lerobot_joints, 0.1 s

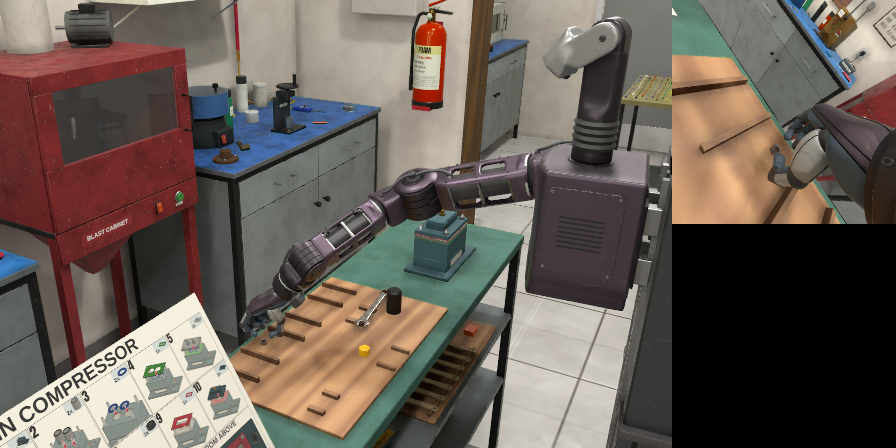R joints 77 1 -110 52 58 -41 58, 623 69 22, -1 -1 -100, 96 27 -2, 13, tips 14 22 91, 14 57 91, 5 36 62, -8 33 56, -18 33 50. Torso joints 739. Base. Camera 7 1074 775, 38 -84 -39, -91 -41 0
{"j1.pos": 76.6, "j2.pos": 0.9, "j3.pos": -110.3, "j4.pos": 51.9, "j5.pos": 58.1, "j6.pos": -40.9, "j7.pos": 58.4, "grip.pos": 16, "thumb_x.pos": 14.1, "thumb_y.pos": 21.6, "thumb_z.pos": 90.6, "index_x.pos": 14.2, "index_y.pos": 57.5, "index_z.pos": 91.5, "middle_x.pos": 5.2, "middle_y.pos": 36.2, "middle_z.pos": 62.5, "ring_x.pos": -8.4, "ring_y.pos": 33.4, "ring_z.pos": 55.9, "little_x.pos": -18.3, "little_y.pos": 32.9, "little_z.pos": 50.0, "t1.pos": 738.8, "forward.pos": 0.0, "left.pos": 0.0, "turn_left.pos": 0.0}

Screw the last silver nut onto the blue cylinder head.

{"j1.pos": 74.8, "j2.pos": 0.1, "j3.pos": -110.4, "j4.pos": 49.5, "j5.pos": 57.5, "j6.pos": -39.3, "j7.pos": 57.7, "grip.pos": 16, "thumb_x.pos": 14.0, "thumb_y.pos": 21.5, "thumb_z.pos": 90.6, "index_x.pos": 13.8, "index_y.pos": 57.5, "index_z.pos": 91.3, "middle_x.pos": 5.2, "middle_y.pos": 36.2, "middle_z.pos": 62.6, "ring_x.pos": -8.5, "ring_y.pos": 33.8, "ring_z.pos": 55.4, "little_x.pos": -17.8, "little_y.pos": 33.7, "little_z.pos": 49.5, "t1.pos": 738.8, "forward.pos": 0.0, "left.pos": -0.1, "turn_left.pos": 0.0}
